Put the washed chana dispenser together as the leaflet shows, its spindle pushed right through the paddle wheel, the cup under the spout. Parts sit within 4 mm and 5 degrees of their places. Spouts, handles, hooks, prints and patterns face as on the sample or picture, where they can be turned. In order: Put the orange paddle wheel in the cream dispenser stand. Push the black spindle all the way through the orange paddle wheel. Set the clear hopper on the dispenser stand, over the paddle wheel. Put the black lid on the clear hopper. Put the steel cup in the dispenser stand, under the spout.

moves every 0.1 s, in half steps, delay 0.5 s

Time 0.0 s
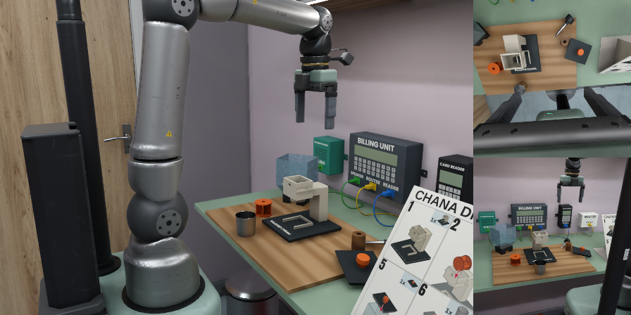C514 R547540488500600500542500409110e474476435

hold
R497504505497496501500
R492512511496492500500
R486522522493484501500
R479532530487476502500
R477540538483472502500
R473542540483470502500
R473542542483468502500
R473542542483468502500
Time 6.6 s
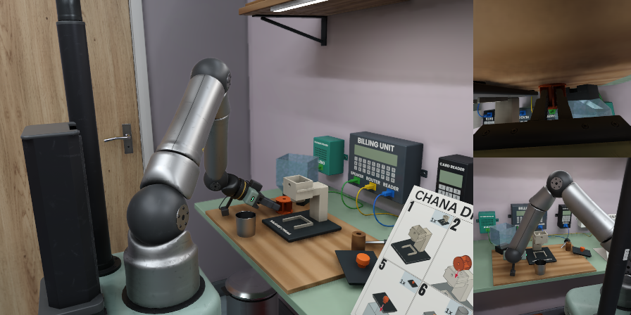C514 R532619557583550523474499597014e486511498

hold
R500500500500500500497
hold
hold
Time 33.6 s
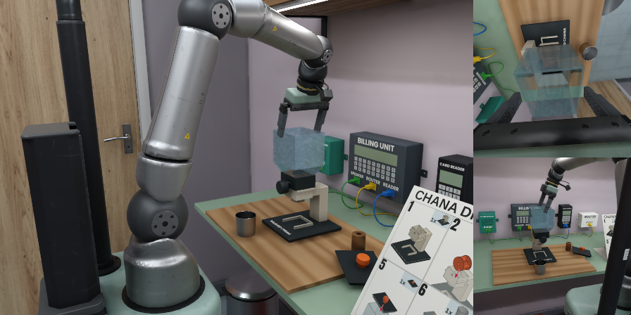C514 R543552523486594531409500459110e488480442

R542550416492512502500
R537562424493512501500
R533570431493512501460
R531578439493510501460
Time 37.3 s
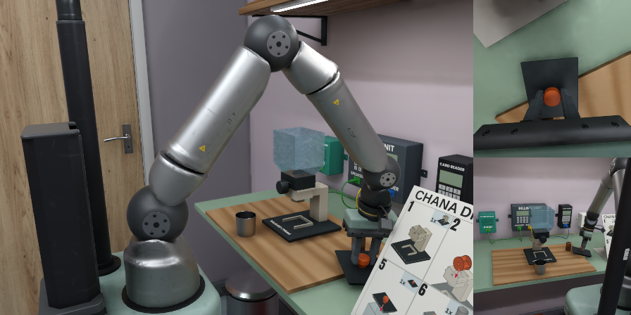C514 R573618462492598516400493495029e518494436

R495416497500498500500
R490404501498496499500
R485400507499494497500
R479402514499492497500
R475404516499492497500
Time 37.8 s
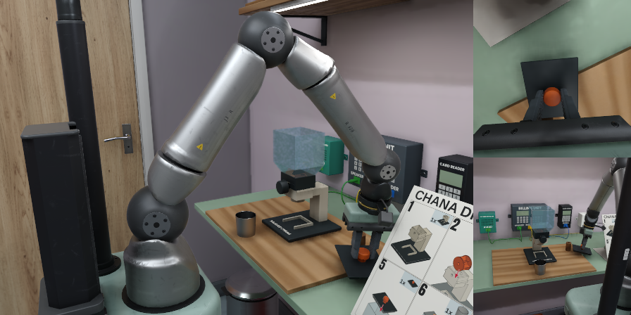C514 R572613461492598515400493496029e515492436

R475402521497490496500
R476402519497490496500
R474402518499490497500
R474404518499490497500
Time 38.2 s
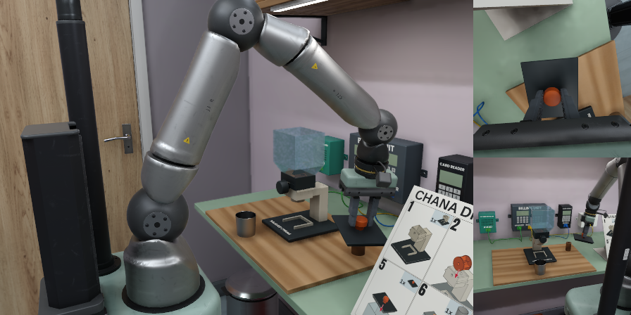C514 R570594462493599515400494493029e502484435

R474406522497490496500
R474408531497490496500
R472418546497490496500
R469430561497488496500
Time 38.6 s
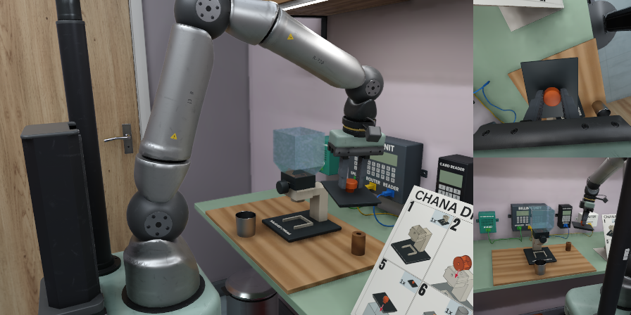C514 R564570466495599513401497485029e488479434

R469448577497488496500
R470466588497488496500
R475484596497488496500
R476494598499490497500
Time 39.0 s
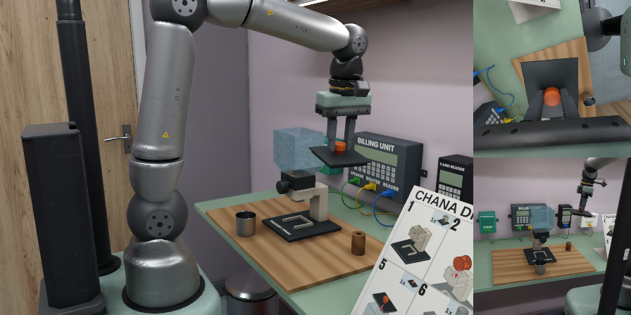C514 R559552471497599511402500478029e478477432

R476500598499490497500
R476502598500490496500
R477502592500492496500
R479502584499492497500
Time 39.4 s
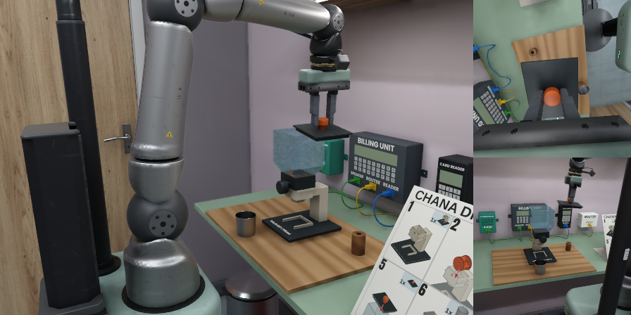C514 R551539490500600508405502468029e476477434

R484502562499494497500
R490500540501496498500e519508515
R495498518
R500500504500500500500
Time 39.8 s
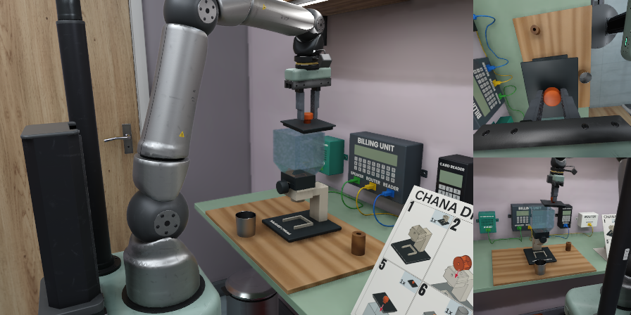C514 R546539512502600507408504461029e482478441

hold
R500498500
hold
R500506500
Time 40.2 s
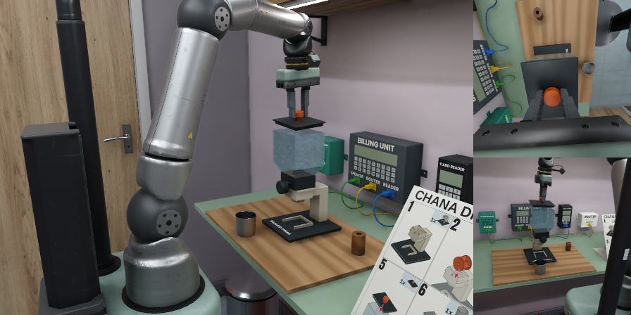C514 R543540524503600507410506458029e487481447

R498512499
R498514499498500499500
R499512497
R499510497
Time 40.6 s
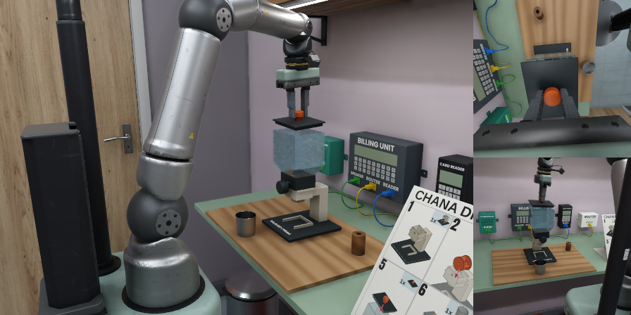C514 R543540524503600507409505458029e488481447

R498506495
R500506496496500503500
R501506498494500503500
R501508503493500505500
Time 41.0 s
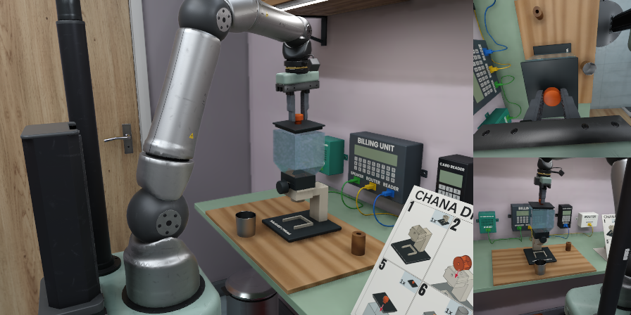C514 R543542524503600506410506458029e488481447

R499510502493500505500
R501520503494500503500
R501526503
R499522502
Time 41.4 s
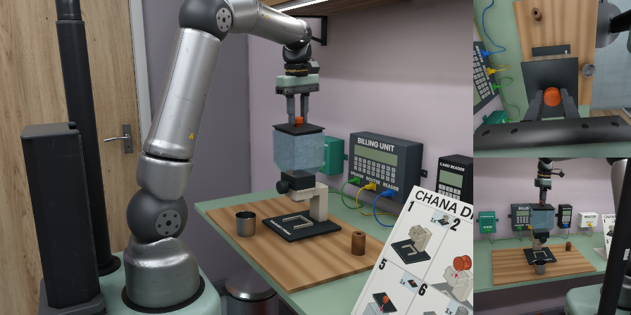C514 R543544523502600504409504458029e488481447

hold
hold
R500510500499500502519
R500504500
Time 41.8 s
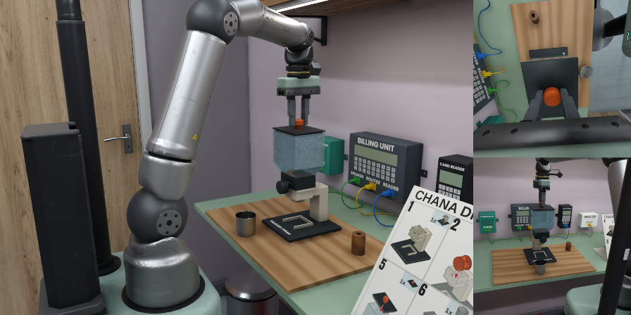C514 R543546524500600499409500458029e491483450

R500500500
hold
hold
hold
hold
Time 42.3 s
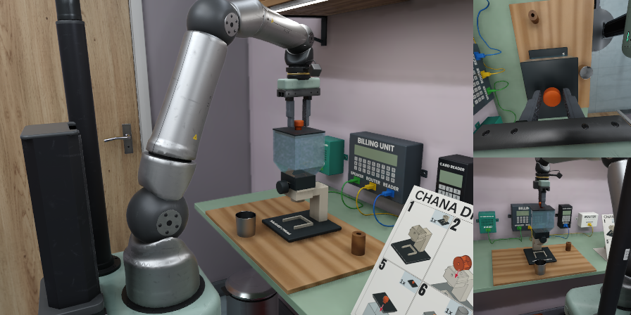C514 R543547524499600499409499458048e491483450

hold
R497480501498500499500
R489462496497498496500
R461462483491494491500
R432472470483490486500
R413488466477486480500
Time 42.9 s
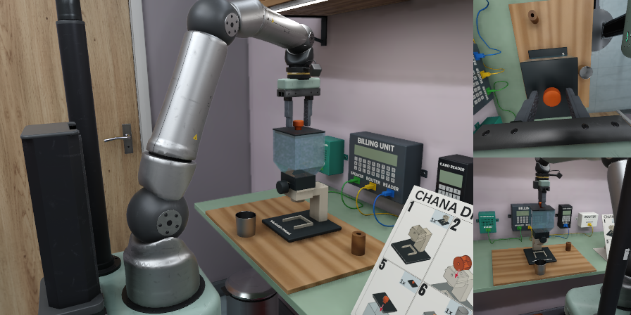C514 R543547524499600499409499458048e491483450

R411508467473486478500
R422534476473484478500
R436554488473484478500
R446574498473484478500
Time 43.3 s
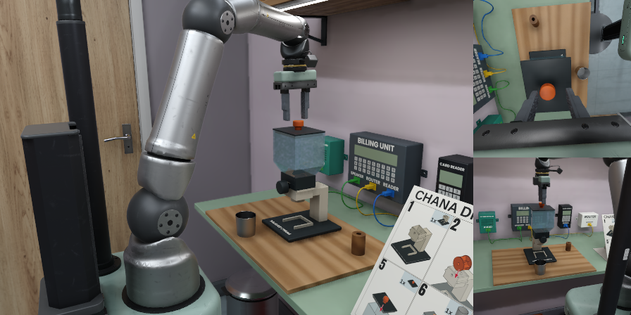C514 R539541522503600496410501456048e487481449

R454586505473484478535
R461594508475486479500
R466596513475486479500
R467598514475486479500
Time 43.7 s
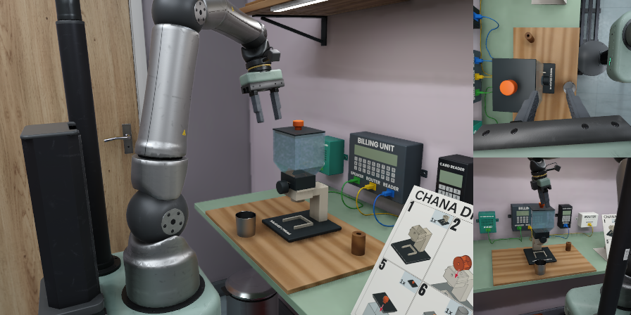C514 R521542515520596479416505446048e475478444

R467598514475484479500
R467596514475484479500e518552596
R467594514477486480500e512562602
R469590515477486480500
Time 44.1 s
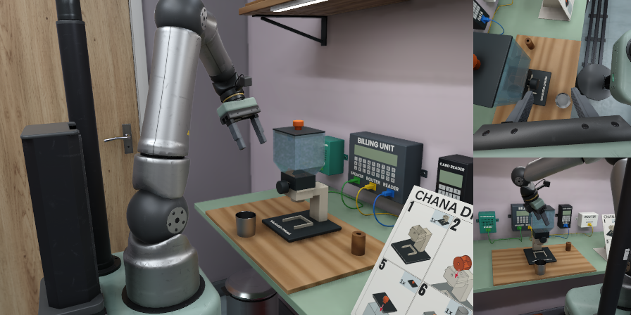C514 R510561516538585464424506435081e476480453

R470584513478486481500
R478564511484490487500
R485542506490494492500
R493520501496496495500
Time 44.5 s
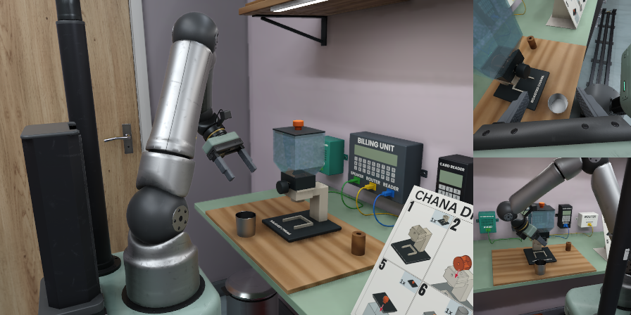C514 R503582519556569454434504425083e481489473

R497506501
hold
hold
R510512494
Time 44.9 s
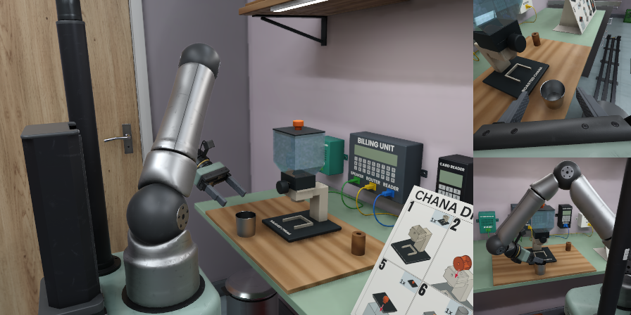C514 R497600522569553450441500419083e479503493

R518526487
R526536482
R528540481
R527538483500502500500e522518510
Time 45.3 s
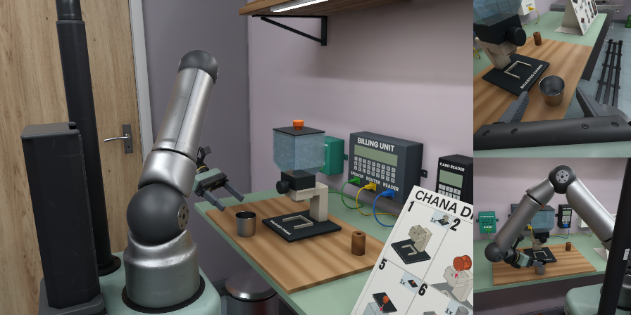C514 R496602522571550450443500418083e478506495

R525534484
R519530485
R516522488
R510514494
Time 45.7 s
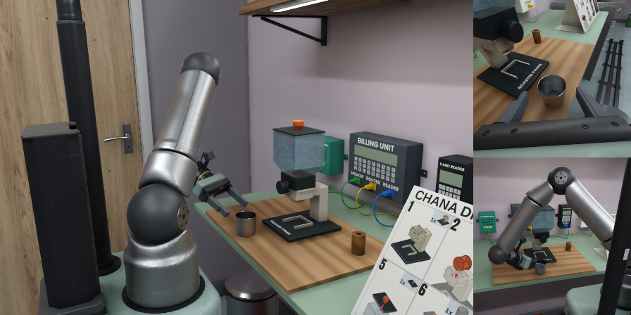C514 R500607520571550450443500418083e480507496

R504504497
hold
R500498500500500500470
hold
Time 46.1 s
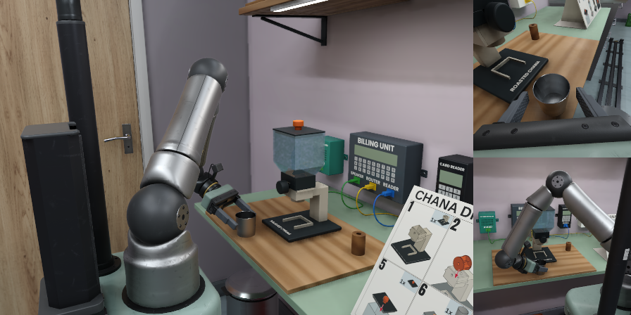C514 R505615516570550450442500419083e484511498

hold
hold
hold
hold
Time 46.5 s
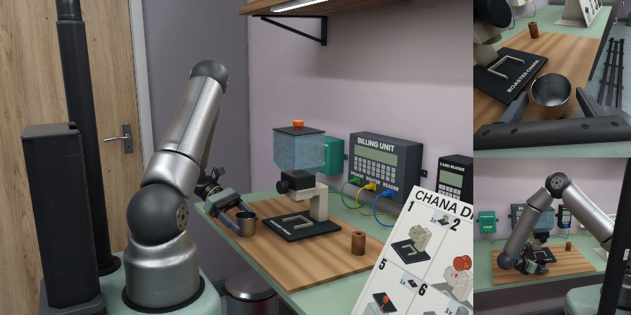C514 R506617515570550450442500419083e484512499

R503486499500498500500
R510472499500496500500
R535470499500488500500
R560476499500478500500
R571488495500472500500
R568496496500472500500e523480471
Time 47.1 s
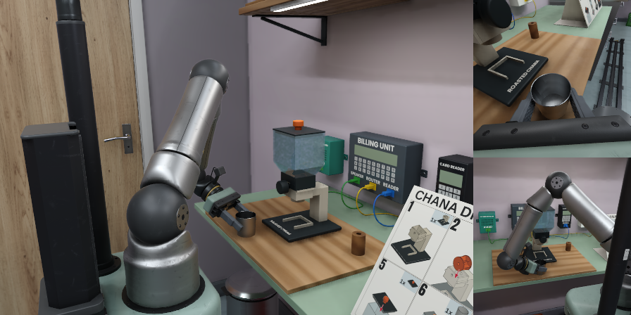C514 R506616515570550450442500419057e484512499

R553500499500480500500
R535500499500486500500
R516500500
hold
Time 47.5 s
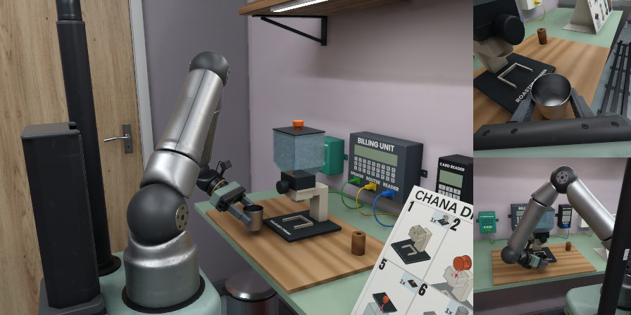C514 R514611515575550456450500413057e485506493

hold
hold
R512502507
R527504513501500503500
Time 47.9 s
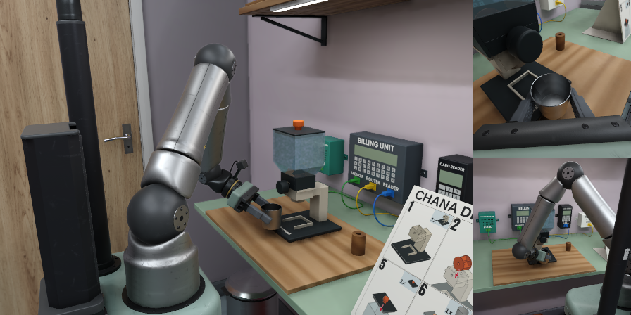C514 R525610514581550469464500407057e489503488

R539504517
R544504519
R544504519
R541502518
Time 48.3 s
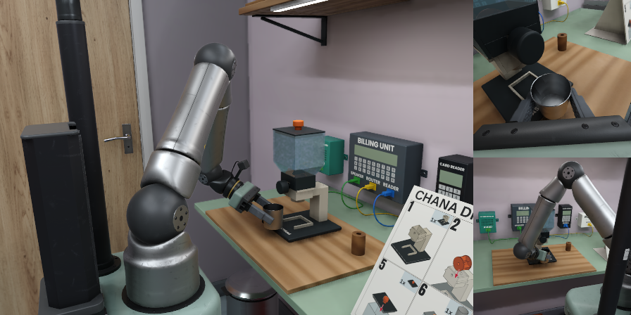C514 R526610514581550470465500406057e489503488

R536502517502500501500
R533502515
R527504513
R522506510
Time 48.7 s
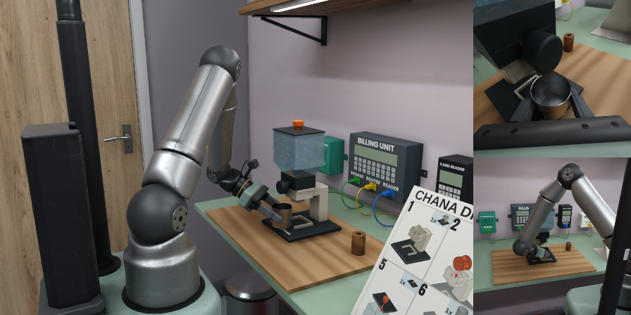C514 R534611518580551470465499406057e492504489

R512504507
hold
hold
hold
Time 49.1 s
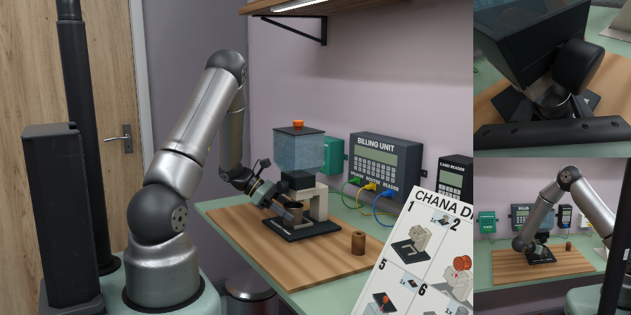C514 R542612522580552470465500406057e495506489

R501500498501500503514
hold
hold
hold
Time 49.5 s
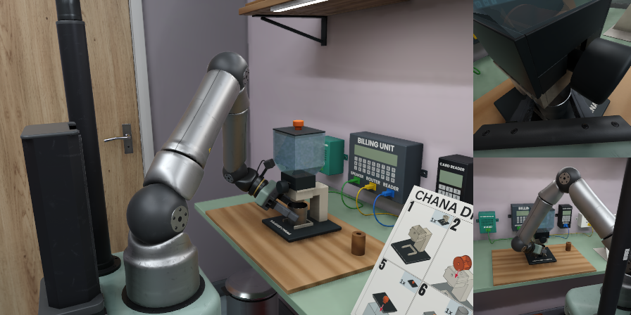C514 R545613523581551470465500406057e496508490

R498500499
R489498503
R472498510
R452496517
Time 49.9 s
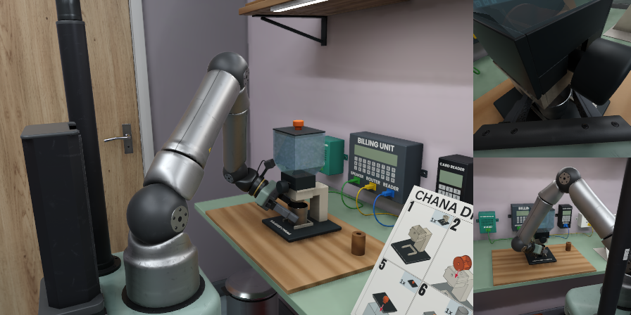C514 R545613523581551470466500406071e496508490

R436490525
R428478527e473496508
R429464525e472488501
R444450519e473480492
R457446515e476476485
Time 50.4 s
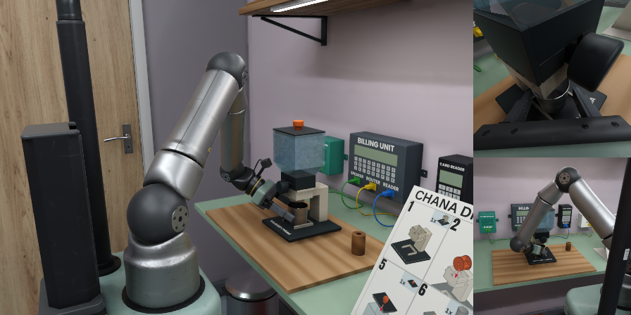C514 R541612524580552470465500406071e495507490

R475456509
R484470505
R492486502
R499496502
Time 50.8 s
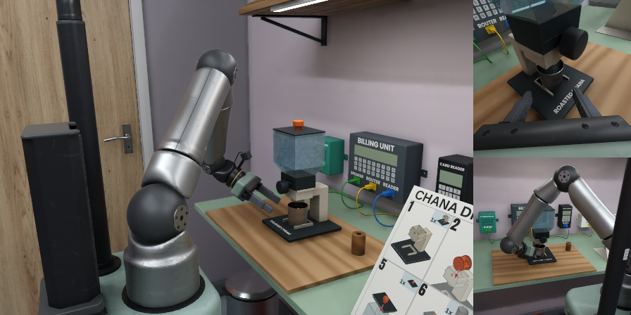C514 R526606530580552470465500406071e489506492

R502500501
hold
hold
hold
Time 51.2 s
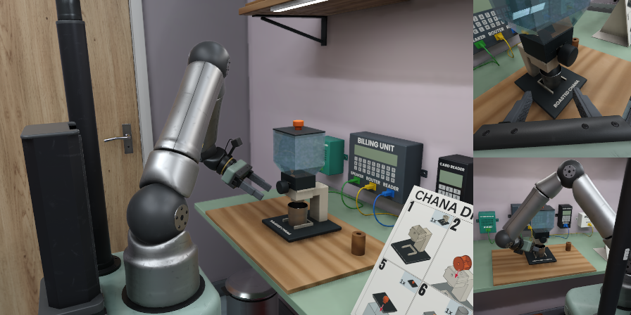C514 R520598532580552470465500406071e485501488

hold
hold
hold
hold
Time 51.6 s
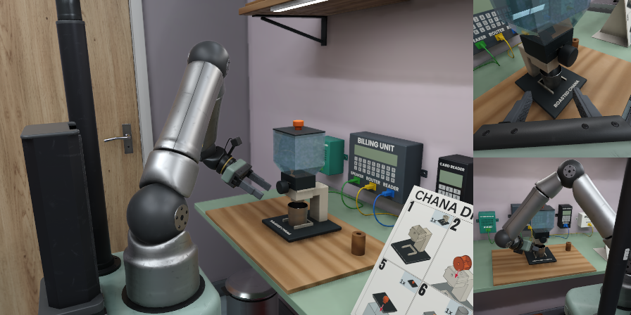C514 R520598532580552470465500406071e485501488

hold
hold
hold
hold
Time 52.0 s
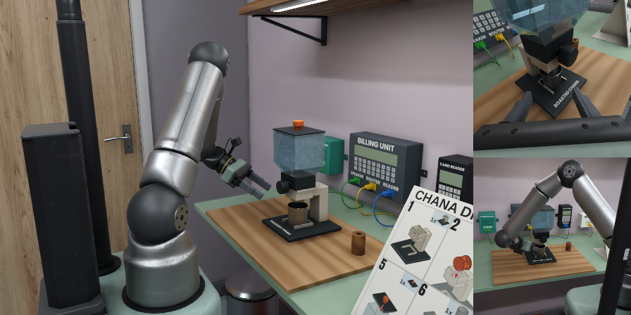C514 R520598532580552470465500406071e485501488

hold
hold
hold
hold
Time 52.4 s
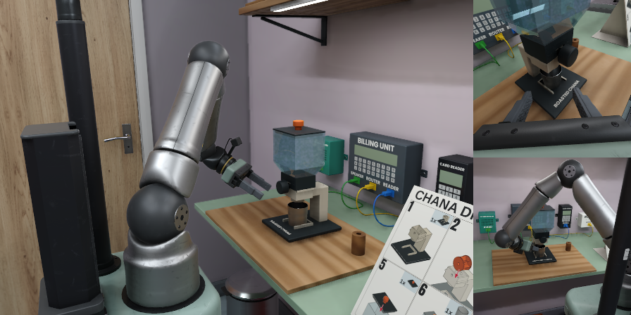C514 R520598532580552470465500406071e485501488

done
